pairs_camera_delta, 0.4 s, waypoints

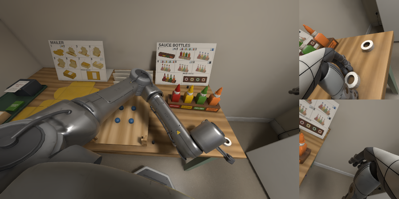R 572 11 366, 0 66 75, 33 -71 63, 104, tips 9 -10 133, 25 112 135, 6 113 135, -11 113 131. L 268 198 508, 0 66 75, -69 54 -48, 49, tips 13 -17 134, 26 -83 136, 7 -82 136, -11 -43 71. Base. Camera 530, 0 -66 -75

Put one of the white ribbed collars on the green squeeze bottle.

R: position x=+0 y=+0 z=+0 middle middle_x=+0 middle_y=+0 middle_z=+0 | L: position x=+0 y=+0 z=+0 rotation rx=+0.0 ry=+0.1 rz=-0.1 grip=-27 thumb thumb_x=+1 thumb_y=-8 thumb_z=+0 index index_x=+0 index_y=+10 index_z=+0 middle middle_x=+0 middle_y=+10 middle_z=+0 ring ring_x=+0 ring_y=-1 ring_z=+0 | base forward=+0 left=+0 turn_left=+0.0
